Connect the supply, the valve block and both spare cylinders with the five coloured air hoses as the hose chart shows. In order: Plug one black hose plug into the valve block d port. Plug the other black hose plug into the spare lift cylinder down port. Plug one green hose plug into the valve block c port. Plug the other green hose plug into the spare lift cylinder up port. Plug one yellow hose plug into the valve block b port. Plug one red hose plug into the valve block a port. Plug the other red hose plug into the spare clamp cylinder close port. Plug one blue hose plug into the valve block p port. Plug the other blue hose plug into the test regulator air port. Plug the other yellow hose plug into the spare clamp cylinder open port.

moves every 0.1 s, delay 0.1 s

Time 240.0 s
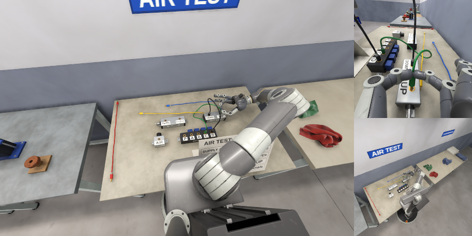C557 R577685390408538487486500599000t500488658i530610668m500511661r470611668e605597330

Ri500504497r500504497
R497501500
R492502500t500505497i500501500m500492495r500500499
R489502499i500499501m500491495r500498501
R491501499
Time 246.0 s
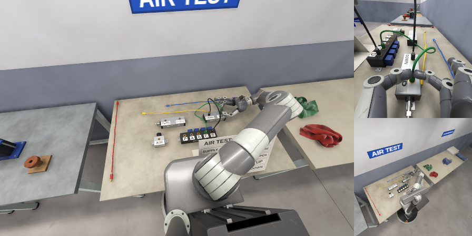C557 R580690390408537486485500599001t500487660i530596676m500511661r470597675e606604331

Rt500486500i500524484m500513499r500517490
R501499500t500485501i500518487m500515500r500516489
R500500500t500491500m500510501r500512491
R503498501t500497499i500505496m500503500
R508495501
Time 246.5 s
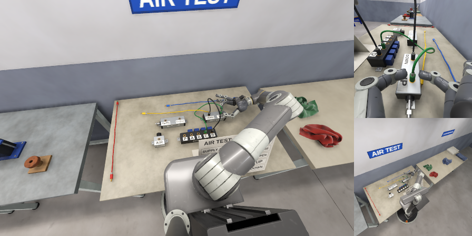C557 R581690391408537486485500599028t500473659i530623658m500525660r470623659e606604332

R515490498r500502498
R521485494
R526478490
R525471488500499500500r500503497
R509462492500495499500
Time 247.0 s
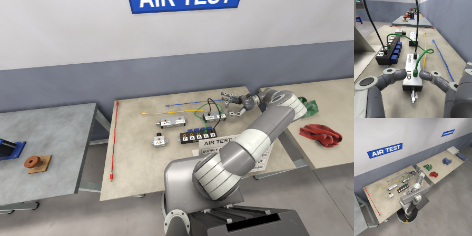C557 R591681388408538486485500599027t500473658i530625657m500524660r470622659e608601327

R490457498500491497500
R477460503501486495500
R473465504502483494500
R470470504502482494500
R469472503502482494500
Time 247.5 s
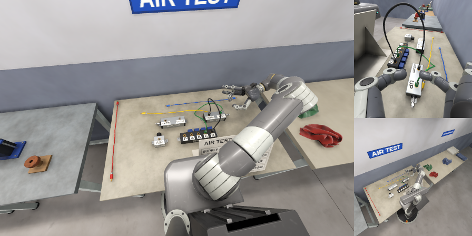C557 R584661387417546469464499593027t500474658i530625657m500524660r470623659e599583331

R466474504502482494500
R465476504503482494500
R464479504504482495500
R464481503504482495500
R463483504504482495500
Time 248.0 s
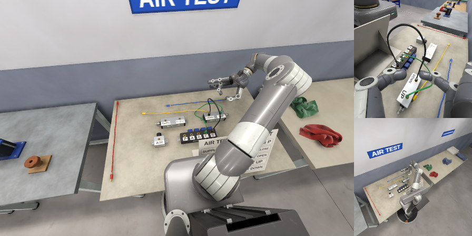C557 R566648388437557447435500576027t500474658i530625657m500524660r470622659e585570337

R462484504505482495500
R461486504505483496500
R461488503505483496500
R461490503506483496500
R460490503507483497500
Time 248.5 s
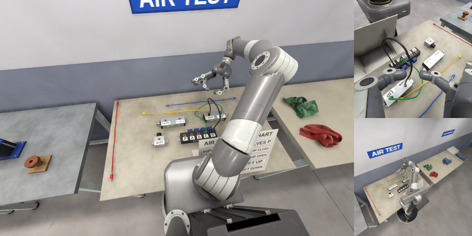C557 R546640390463567436414500551027t500474658i530625657m500524660r470622659e569562341

R459493503506482497500
R459494503506482498500
R459496504507483498500
R460498503507483498500
R459500502507483499500e478497504
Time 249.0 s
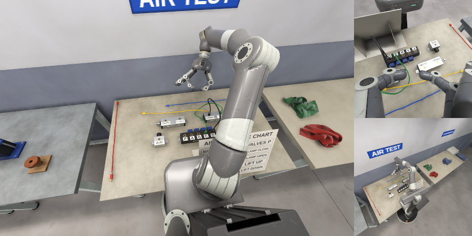C557 R524637392488577437402500519027t500474658i530625657m500524660r470622659e553557344

R459501502507483500500
R461503503507483500500
R460504502507483501500
R460506502507483501500
R461508502508483502500
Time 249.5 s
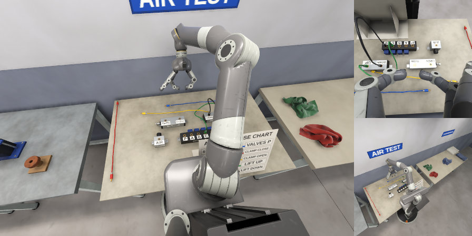C557 R502639394508584446401500486027t500474658i530625657m500524660r470622659e540557346

R462510502508483502500
R463511502507483502500
R462512502507483503500e483506504
R463514502507483504500
R465516502506483504500
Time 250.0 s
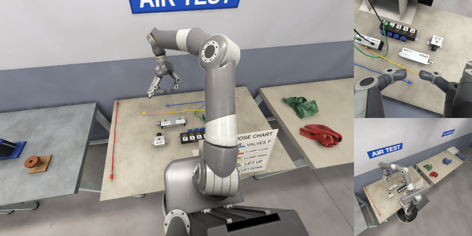C557 R481645395520591462411500455027t500474658i530625657m500524660r470622659e529559348

R465518502506483504500
R466519502506483505500
R468521501506483506500
R470523501506483506500
R471524501505483506500
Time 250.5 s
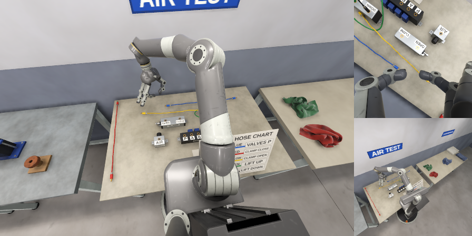C557 R463656396522595479430500428027t500474658i530625657m500524660r470622659e520564350

R472526502505483506500e495513507
R474528502505482506500
R477530501504482507500
R478531501503483507500
R480533501503483507500
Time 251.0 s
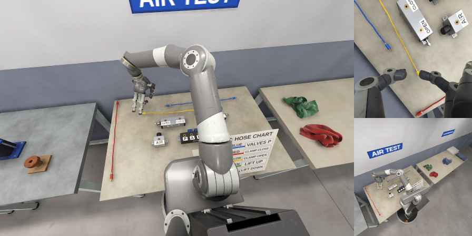C557 R448671397516598493458500409027t500474658i530625657m500524660r470622659e516572354

R482534501503483508500
R485535501502483508500e507520511
R489535501502483508500e508523512
R492534502501486507500
R495530501501490505500
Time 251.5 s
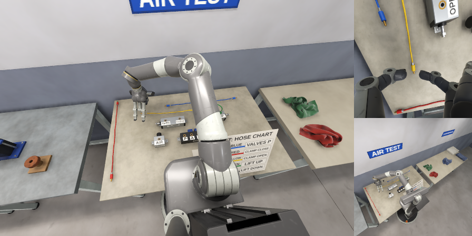C557 R438690398504600500489500401027t500474658i530625657m500524660r470622659e517583359

R498523500501494503500
R499515500500497502500
R500508500
R500504501
hold
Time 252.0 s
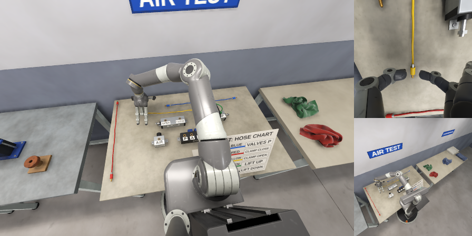C557 R437700398500600500497500400027t500474658i530625657m500524660r470622659e517587361

hold
hold
R501505499500499500500
R501511499
R502516499500498500500
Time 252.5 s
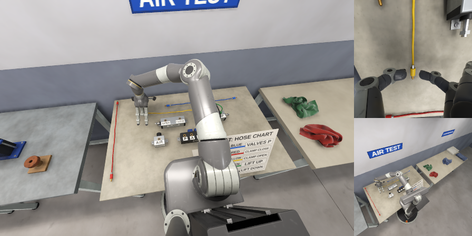C557 R437702398500600500498500400027t500474658i530625657m500524660r470622659e517589362

R502518499500497500500
R501517499
R500513499e501510503
R500509500
R501506501
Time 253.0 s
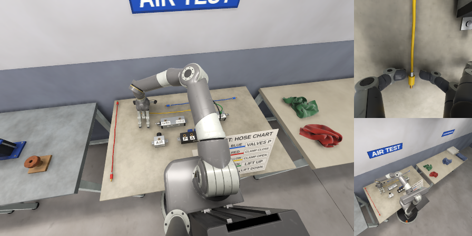C557 R438711398500600500501500400027t500474658i530625657m500524660r470622659e517594363

hold
R500503499m500500501
hold
Rt500500501
R500502499500500500500t500504501m500497501r500502498
Rm500496501
Rt500504500
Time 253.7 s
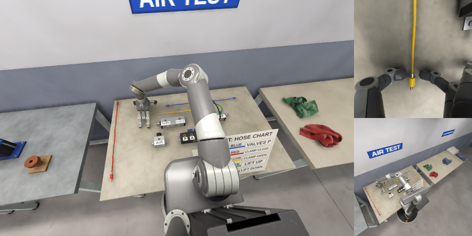C557 R437711398500600500501500400024t500475658i530625657m500523660r470622659e517594363

Rt500504500m500495500
Rm500495500
Rt500503500
Rt500503500m500496500
Rt500503501m500496501
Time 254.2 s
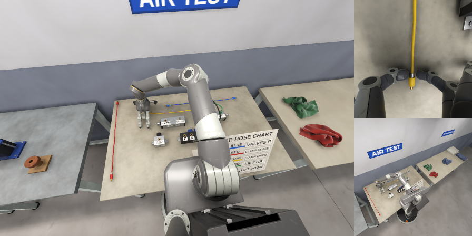C557 R437711398500600500501500400013t500480657i530625657m500516659r470622660e517594363

Rt500503501m500496501
Rt500504501m500496501
Rt500504500m500495500
Rt500501499m500497499
Rt500505496i500496503m500490494r500499500
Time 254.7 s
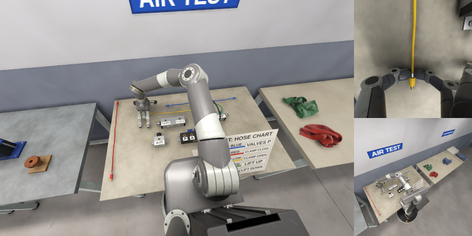C557 R437711398500600500501500400005t500483658i530625657m500512660r470622660e517594363

R501503500t500509493i500493506m500484489r500496503
Rt500512493i500492506m500481488r500493506
Ri500492506r500491507
Ri500492506r500491507
R500500502i500492506r500490507
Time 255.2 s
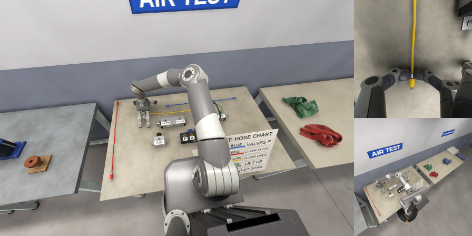C557 R437711397500600498501498400002t500484656i530618662m500509658r470618663e517595363

R500497502t500512494m500482489r500491506
R500494502i500492506r500492506
R501491501i500492505r500492505
R501486501t500511495i500492505m500483491r500492505
R500481500t500507497i500492505m500488495
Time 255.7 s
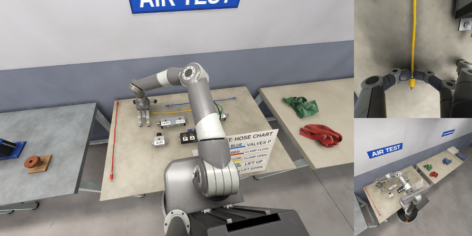C557 R438707398500600500501500400001t500485657i530607670m500510659r470607671e517591362

R500480499t500505497i500492505m500491496r500493504
R500483500t500506497i500492505r500494503
R500489500i500495503
R500494500i500498501r500497501
Rr500497501
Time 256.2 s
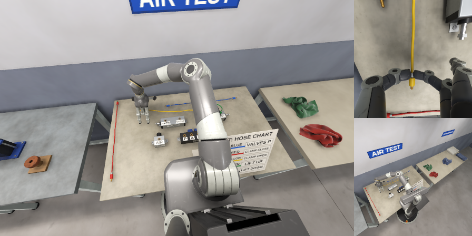C557 R438699398500600500501500400002t500484658i530598675m500510660r470599675e518586361

Rr500496501
hold
hold
R493499499
R484497498
R475496496500499500500e482507499
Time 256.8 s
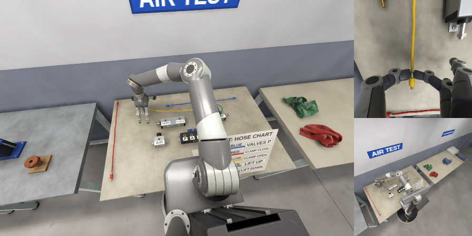C557 R435699398500600500501500400002t500484658i530598675m500510660r470595676e515587361

R468496495e477510498
R463495494500499500500
R459494493
R457494493501498500500
R457494493
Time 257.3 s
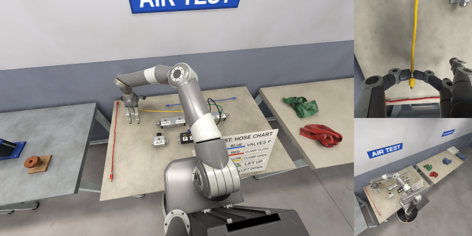C557 R416696395500600500503500400002t500484658i530598675m500510660r470595676e498592357

R458495492
R458496491500499501500
R458497490500498501500e463518484
R459497490501498500500e463520481
R464498490501498500500t500507496i500499500m500489494r500500501
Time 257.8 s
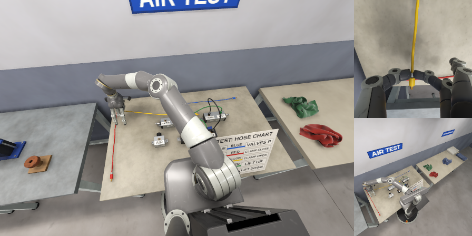C557 R393693390500600499506499400002t500484658i530598675m500510660r470595676e477601348

R469498492m500490495r500499501
R478499495i500499500
R485499497i500498501r500499500
R492500499i500497501
R496499499
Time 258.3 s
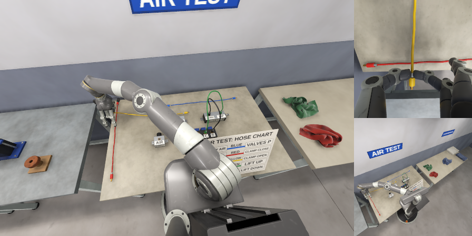C557 R380693386500600500507500400002t500484658i530596676m500510660r470594676e465608340

hold
hold
hold
hold
hold
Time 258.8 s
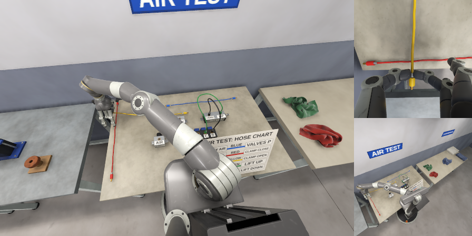C557 R379693386500600500507500400002t500484658i530594676m500510660r470594676e465608339

hold
hold
hold
hold
hold
